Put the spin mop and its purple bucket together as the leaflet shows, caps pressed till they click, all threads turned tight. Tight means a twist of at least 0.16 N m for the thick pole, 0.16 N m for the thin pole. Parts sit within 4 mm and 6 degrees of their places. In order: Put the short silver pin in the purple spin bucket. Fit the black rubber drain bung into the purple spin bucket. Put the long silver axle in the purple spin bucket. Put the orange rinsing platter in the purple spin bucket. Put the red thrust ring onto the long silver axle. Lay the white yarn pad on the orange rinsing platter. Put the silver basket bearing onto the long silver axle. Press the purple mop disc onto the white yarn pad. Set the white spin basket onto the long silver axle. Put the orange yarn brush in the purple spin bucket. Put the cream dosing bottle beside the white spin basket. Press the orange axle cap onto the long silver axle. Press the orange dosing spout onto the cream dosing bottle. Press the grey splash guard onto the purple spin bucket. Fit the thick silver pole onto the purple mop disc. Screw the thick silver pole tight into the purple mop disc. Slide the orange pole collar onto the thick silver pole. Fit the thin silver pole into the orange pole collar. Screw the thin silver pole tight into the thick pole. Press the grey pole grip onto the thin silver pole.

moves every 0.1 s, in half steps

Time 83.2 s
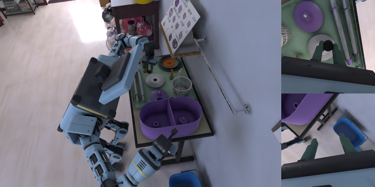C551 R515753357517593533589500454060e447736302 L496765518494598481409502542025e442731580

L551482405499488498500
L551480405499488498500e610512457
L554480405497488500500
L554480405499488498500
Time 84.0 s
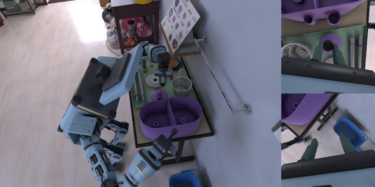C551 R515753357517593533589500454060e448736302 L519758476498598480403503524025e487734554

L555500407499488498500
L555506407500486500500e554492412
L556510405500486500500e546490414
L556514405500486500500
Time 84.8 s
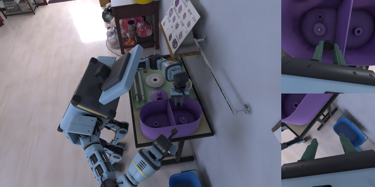C551 R515753357517593533589500454060e447736302 L542766435500598481400501503025e506734513

L548556420502484499500
L543570430500486500500
L538582439500486500500e499526430
L531592453500484500500e496530443
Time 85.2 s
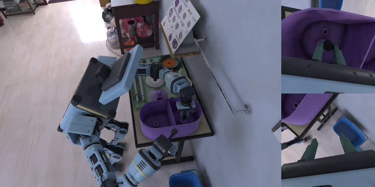C551 R515753357517593533589500454060e447736302 L551781420502598482400500492025e507738495

L524598464500486500500
L514598480500490500500
L508584491500494500500
L504550499
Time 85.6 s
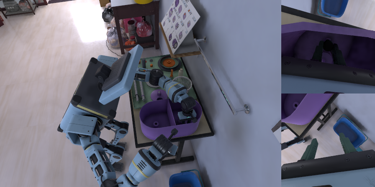C551 R515753357517593533589500454060e447736302 L554800416502598483401500485025e506747487

L501518502
hold
hold
hold
hold
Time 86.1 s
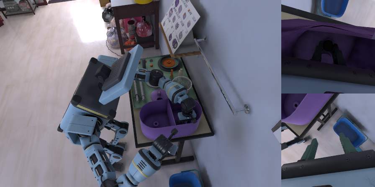C551 R515753357518593533589500454060e447736302 L554801416503598482401500485026e505748487

L500512500
L500522500
L499524498
L500520500
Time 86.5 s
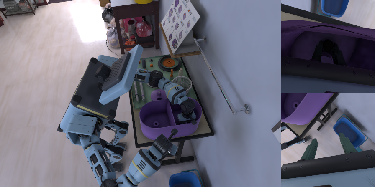C551 R515753357517593533589500454060e447736302 L554805416502598483401500485027e505750486

L500520500
L502524499
L502530499
L500532497
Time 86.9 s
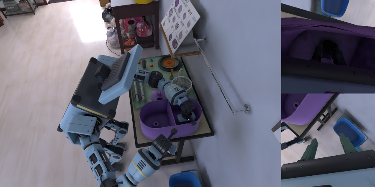C551 R515752357518593533589500454060e447736302 L554807416503598482401500485027e505751486

L502528499
hold
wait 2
L502514499
L500502500501500502513
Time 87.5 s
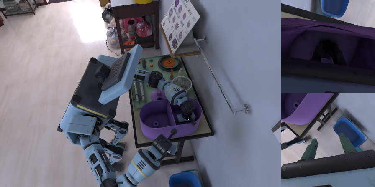C551 R515753357518593533589500454060e447736302 L554807416503598482401500485027e505751486

L500500500
hold
hold
L501492502
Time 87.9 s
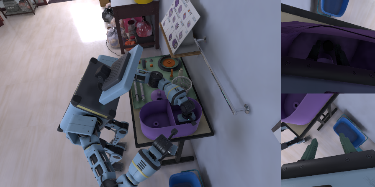C551 R515753357518593533589500454060e447736302 L554807416502598483401500485040e505751486

L500464506e508476509
L496432511500500500486
L489412527500498500500
L482408544501496502500
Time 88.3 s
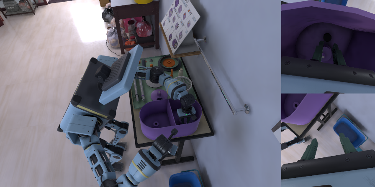C551 R515753357518593533589500454060e447736302 L552792420503598483401500484026e506745491

L479410559503494503500
L474416566503492503500e502464571
L468424574503492503500e499464577
L465430579504492505500e495466575
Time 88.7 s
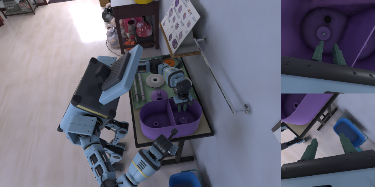C551 R515753357518593533589500454060e447736302 L546774435502599484402499478026e507737507

L463438583504492505500
L460444586504492505500
L455452590504490505500
L451462591504490505500
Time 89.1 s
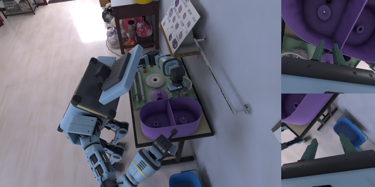C551 R515753357518593533589500454060e447736302 L537762454501599487404497472026e504733524

L448478593504492505500
L444492595503492503500e458500590
L441506594503490503500e450502592
L441514594503490503500
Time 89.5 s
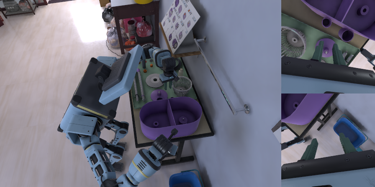C551 R515753357518593533589500454060e447736302 L525761474500599488406496465026e495733544

L444520595504490505500
L445522596504490505500
L448518596503490503500
L449514598503490503500
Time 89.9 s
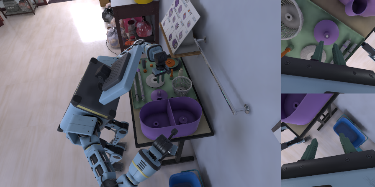C551 R515753357518593533589500454060e447736302 L513765495500600490409495458026e479735562

L450512599504492502500
L450510599504492502500
L449510598504490502500
L448510596504490502500
